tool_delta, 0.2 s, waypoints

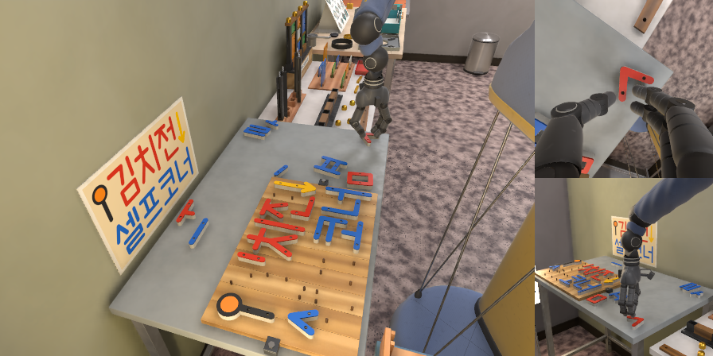R 329 671 1091, 6 100 1, 98 -6 17, 24, tips 0 -24 176, 15 23 178, -15 22 178. Base. Camera 724, -3 62 78, 100 5 0

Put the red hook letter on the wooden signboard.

R500499514500500501499t500500500i500499500m500500500 B500500500
